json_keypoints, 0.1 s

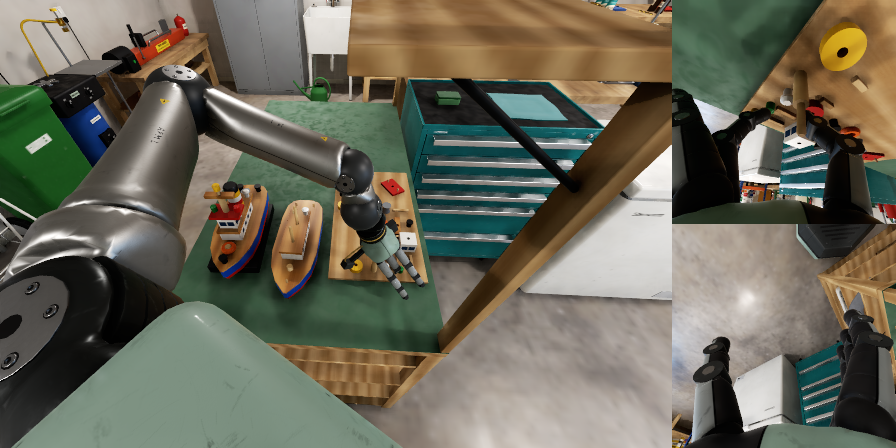R 379 -396 1134, 0 1 -100, 0 100 1, 126, tips 0 -75 145, 23 74 147, 0 74 147, -23 74 147. L 504 137 907, 31 -22 -92, 47 88 -5, 30, tips 0 25 145, 23 -100 131, 0 -23 147, -23 -100 131. Base. Head 33 48. Camera 120 42 1465, 56 36 -75, 54 -84 0
{"right": {"points": [378.9, -397.1, 1253.7, 379.0, -469.3, 1133.2, 378.9, -323.2, 1134.2], "thumb": [0.0, -75.3, 145.1], "index": [23.0, 73.6, 146.7], "middle": [0.0, 73.6, 146.7], "ring": [-23.0, 73.6, 146.7]}, "left": {"points": [467.0, 163.4, 1018.2, 516.3, 159.5, 906.0, 492.5, 115.1, 908.5], "thumb": [0.0, 24.9, 144.8], "index": [23.0, -100.1, 131.4], "middle": [0.0, -23.1, 146.8], "ring": [-23.0, -100.4, 131.2]}, "base": [0.0, 0.0, 0.000], "head": [0.572, 0.841]}

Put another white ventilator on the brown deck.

{"right": {"points": [379.0, -397.1, 1253.6, 379.1, -469.4, 1133.2, 378.9, -323.3, 1134.1]}, "left": {"points": [467.7, 165.3, 1007.4, 517.1, 161.3, 895.3, 493.3, 116.8, 897.7], "thumb": [0.0, 24.9, 144.7], "index": [23.0, -102.6, 129.0], "middle": [0.0, -23.2, 146.7], "ring": [-23.0, -103.3, 128.4]}}
